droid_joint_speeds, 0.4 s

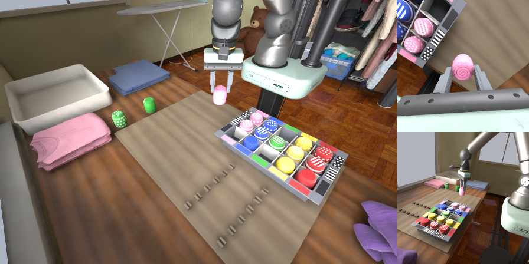R joints 35 24 49 123 -27 44 -13, 445 48 150, 0 0 -100, 70 -71 0, 41. Torso joints 503. Camera 862 387 450, -49 -53 -69, -73 69 -1

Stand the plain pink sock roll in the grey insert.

[-0.70, 0.34, -0.13, -0.48, -0.17, 0.22, 0.53, 0.72, 0.001]
